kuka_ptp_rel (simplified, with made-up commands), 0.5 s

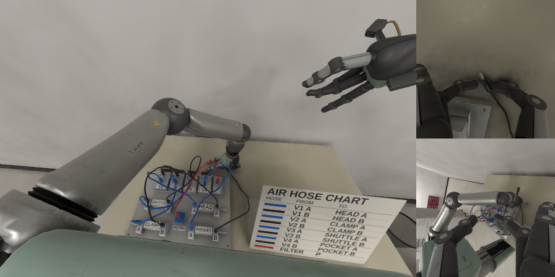R joints 148 75 -113 116 -55 49 -125, 459 -211 1384, 20 76 -62, 38 -64 -67, 29, tips 0 -24 145, 23 97 134, 0 23 147, -23 103 129. L joints 87 -12 -126 65 -61 11 -97, 519 -57 853, 0 8 -100, 6 -100 -8, 25, tips 0 22 129, 23 -102 130, 0 -20 130, -23 -102 129. Torso joints 830. Base. Head 6 49. Camera 132 4 1553, 65 7 -76, 10 -99 0

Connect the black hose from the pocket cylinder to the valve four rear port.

R: PTP_REL {A1 0.00, A2 0.03, A3 -0.01, A4 -0.01, A5 -0.03, A6 0.02, A7 -0.05}
R: GRIP(29.9)
R: SET_index({index_x 0.0, index_y -0.5, index_z 1.4})
L: PTP_REL {A1 -1.06, A2 0.24, A3 1.42, A4 -0.91, A5 -1.26, A6 -1.16, A7 -1.24}
L: GRIP(10.2)
L: SET_thumb({thumb_x 0.0, thumb_y -4.1, thumb_z -0.1})
L: SET_middle({middle_x 0.0, middle_y 7.5, middle_z 0.0})
